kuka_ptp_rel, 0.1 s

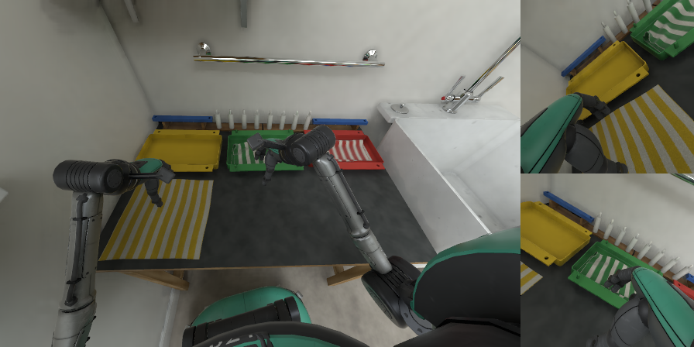R joints 17 19 -15 130 15 -90 37, 474 -122 100, 3 27 -96, 100 -8 1, 80, tips 15 -1 124, 24 94 126, 6 94 125, -10 40 66, -21 39 59. L joints 15 11 -10 125 9 -90 6, 485 163 71, 1 1 -100, -99 16 -1, 80, tips 15 1 124, 24 -94 126, 6 -94 125, -10 -40 66, -22 -39 59. Torso joints 200. Base. Head -14 42. Camera 156 -20 500, 59 -18 -79, -24 -97 4

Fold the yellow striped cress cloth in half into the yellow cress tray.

L: PTP_REL {A1 -3.05, A2 -0.05, A3 3.77, A4 1.44, A5 0.87, A6 1.47, A7 -4.23}
L: GRIP(79.8)
